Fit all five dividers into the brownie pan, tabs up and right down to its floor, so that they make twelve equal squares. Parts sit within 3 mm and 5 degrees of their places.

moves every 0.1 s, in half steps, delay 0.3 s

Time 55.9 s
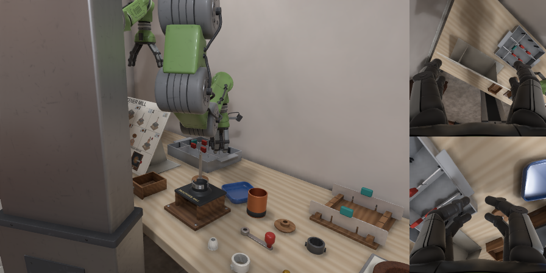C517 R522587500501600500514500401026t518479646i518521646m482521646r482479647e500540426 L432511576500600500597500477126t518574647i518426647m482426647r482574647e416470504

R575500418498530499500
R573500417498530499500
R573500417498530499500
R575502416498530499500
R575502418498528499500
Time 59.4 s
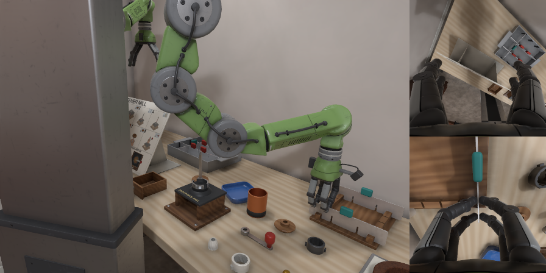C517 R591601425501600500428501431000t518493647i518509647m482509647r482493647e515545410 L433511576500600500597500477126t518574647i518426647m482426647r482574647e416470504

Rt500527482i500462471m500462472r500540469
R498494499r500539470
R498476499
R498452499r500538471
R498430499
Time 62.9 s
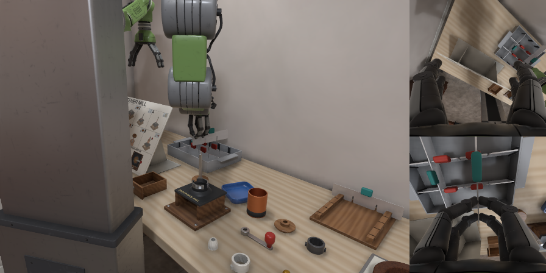C517 R493583532501600499565499424000t518495645i518507645m482507645r482495646e494529456 L432511576500600500597500477126t518574647i518426647m482426647r482574647e416470503

hold
hold
R501498498502500501500
R501498498
hold
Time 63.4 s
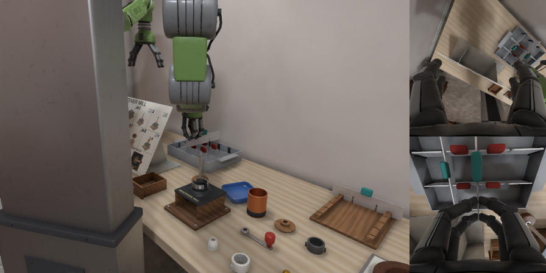C517 R490586535500600499568499427000t518495645i518507645m482507645r482495646e492530458 L432511576500600500597500477126t518574647i518426647m482426647r482574647e416470503

R501502498
R499508496
R499510496503500499500
R499508496
R499508496
R499510496501502498500
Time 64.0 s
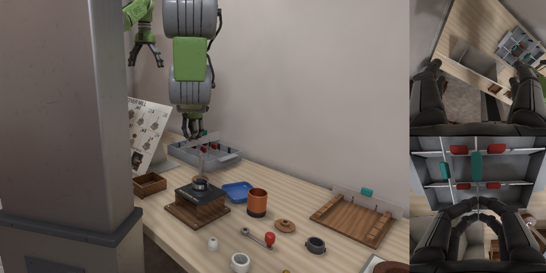C517 R490588535500600500568500427000t518495645i518507645m482507645r482495646e492531457 L432511576500600500597500477126t518574647i518426647m482426647r482574647e416470503

R499510496
R499510497
R499510497
R501510496
R501510496
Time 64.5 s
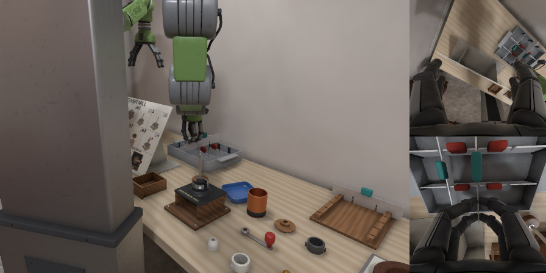C517 R490591535501600501568499426000t518495645i518507645m482507645r482495646e492532457 L432511576500600500597500477126t518574647i518426647m482426647r482574647e416470503

R501510496
R501508498
R501508498
R501510498
R499510497
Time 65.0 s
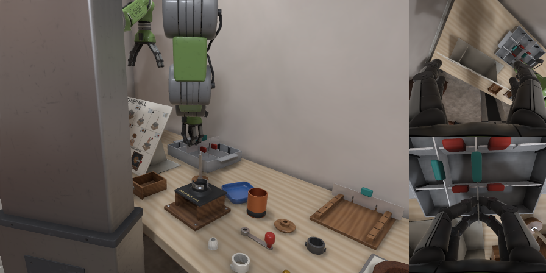C517 R490594535501600500568499426000t518495645i518507645m482507645r482495646e492533457 L432511576500600500597500477126t518574647i518426647m482426647r482574647e416470503

R499508497
R501508498
R501510496
R501510496
R501510498
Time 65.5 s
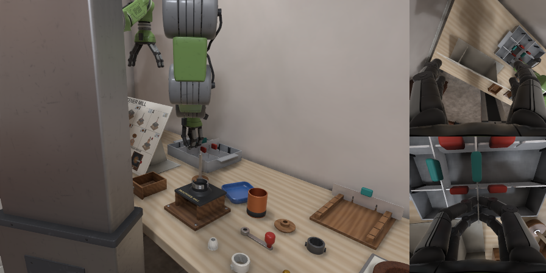C517 R490597535501600500568499426000t518495645i518507645m482507645r482495646e492534457 L432511576500600500597500477126t518574647i518426647m482426647r482574647e416470503

R501508498
R499510497
R499510497
R499510497
R501508498
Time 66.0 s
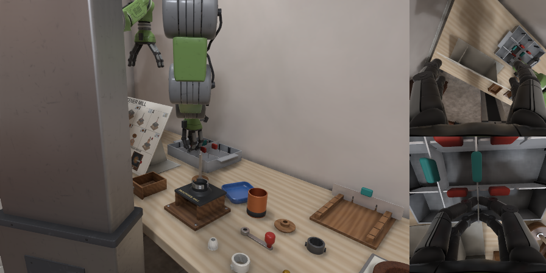C517 R490600535501600501568499426000t518495645i518507645m482507645r482495646e492534457 L432511576500600500597500477126t518574647i518426647m482426647r482574647e416470503

R501510498
R501510498
R499506497
R501498498
hold
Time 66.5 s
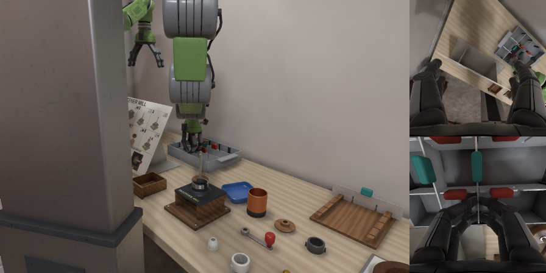C517 R490603535501600500568499426000t518495645i518507645m482507645r482496645e492535457 L432511576500600500597500477126t518574647i518426647m482426647r482574647e416470503

R501498498
hold
hold
hold
R499500496t500518489i500471482m500472483r500529481
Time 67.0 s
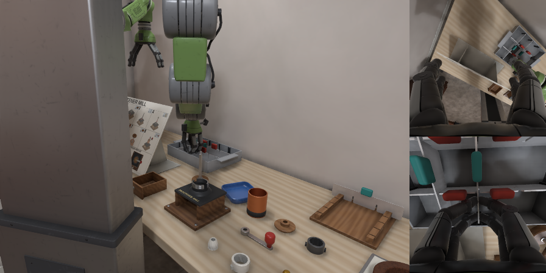C517 R490603535501600500568499426000t518495645i518507645m482507645r482496645e492535457 L432511576500600500597500477126t518574647i518426647m482426647r482574647e416470503

Rt500506497i500491496m500491496r500509496
Rt500499500i500501500m500501500r500499500
Rt500499500i500501500m500501500r500499500
R499500497t500499500i500501500m500501500r500499500
R499494497t500498500i500501500m500501500r500499500
R501472498t500493500i500506500m500506500r500492500
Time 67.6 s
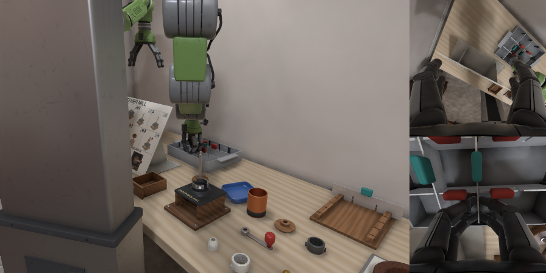C517 R490603535501600501568500426000t518493645i518509646m482509646r482493646e492535457 L432511576500600500597500477126t518574647i518426647m482426647r482574647e416470503

R503450497t500487501i500513500m500514500r500486500
R512436489500504500500i500511500m500511500
R526434479500508500500m500506501
R553452463500518500500
R579476449497526501500t500499500
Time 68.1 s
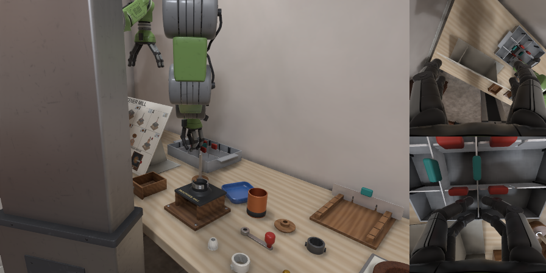C517 R490594534501600501567500426022t518481646i518519646m482520646r482482646e492534456 L432511576500600500597500477126t518574647i518426647m482426647r482574647e416470503

R592492441497530501500
R595498440498532499500
R596500438498532499500
R593500439498532499500
R593500439498532499500
